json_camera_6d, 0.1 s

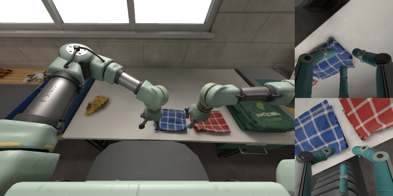R 246 129 551, 0 59 80, 46 71 -53, 42, tips 0 -29 147, 25 14 146, -25 14 147. L 29 123 555, 0 53 84, -99 -10 7, 42, tips 0 29 147, 25 -14 146, -25 -15 146. Base. Head 0 49. Camera 1430, 0 -66 -75
{"right": {"position": [0.246, 0.129, 0.551], "rotation": [0.886, -0.374, 0.274, 0.463, 0.712, -0.527], "gripper": 0.042, "thumb": [0.000, -0.029, 0.147], "index": [0.025, 0.014, 0.146], "middle": [-0.025, 0.014, 0.147]}, "left": {"position": [0.029, 0.123, 0.555], "rotation": [-0.118, 0.839, -0.531, -0.993, -0.097, 0.066], "gripper": 0.042, "thumb": [0.000, 0.029, 0.147], "index": [0.025, -0.014, 0.146], "middle": [-0.025, -0.015, 0.146]}, "base": [0.000, 0.000, 0.000], "head": [0.000, 0.849]}

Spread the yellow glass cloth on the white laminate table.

{"right": {"position": [0.253, 0.096, 0.538], "rotation": [0.886, -0.373, 0.276, 0.464, 0.709, -0.532], "gripper": 0.042, "thumb": [0.000, -0.029, 0.147], "index": [0.025, 0.014, 0.146], "middle": [-0.025, 0.015, 0.147]}, "left": {"position": [0.002, 0.092, 0.540], "rotation": [-0.162, 0.799, -0.579, -0.987, -0.131, 0.095], "gripper": 0.042, "thumb": [0.000, 0.029, 0.147], "index": [0.025, -0.014, 0.146], "middle": [-0.025, -0.015, 0.146]}, "base": [0.000, 0.000, 0.000], "head": [0.000, 0.849]}
